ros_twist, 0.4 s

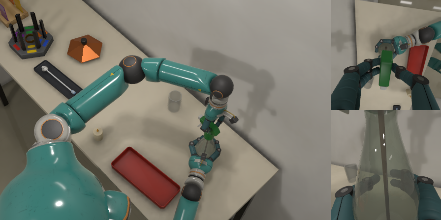R 577 216 98, 60 80 0, 80 -60 -1, 20, tips 0 -21 139, 12 16 139, -12 17 139. L 551 181 266, 0 1 -100, -88 -47 -1, 19, tips 0 18 145, 12 -17 146, -12 -18 146. Base. Camera 63 -516 1607, 22 50 -84, 94 -33 5

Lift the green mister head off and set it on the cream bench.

right_twist: {linear: {x: 0.000, y: 0.000, z: 0.000}, angular: {x: 0.00, y: 0.00, z: 0.00}}
right_gripper: {position: 0.006}
right_thumb: {thumb_x: 0.000, thumb_y: 0.000, thumb_z: 0.000}
right_index: {index_x: 0.000, index_y: 0.000, index_z: 0.000}
right_middle: {middle_x: 0.000, middle_y: 0.000, middle_z: 0.000}
left_twist: {linear: {x: 0.000, y: 0.000, z: 0.006}, angular: {x: -0.02, y: -0.01, z: 0.77}}
left_gripper: {position: 0.003}
left_thumb: {thumb_x: 0.000, thumb_y: -0.022, thumb_z: -0.016}
left_index: {index_x: 0.000, index_y: 0.016, index_z: -0.010}
left_middle: {middle_x: 0.000, middle_y: 0.016, middle_z: -0.012}
cmd_vel: {linear: {x: 0.000, y: 0.000}, angular: {z: 0.000}}
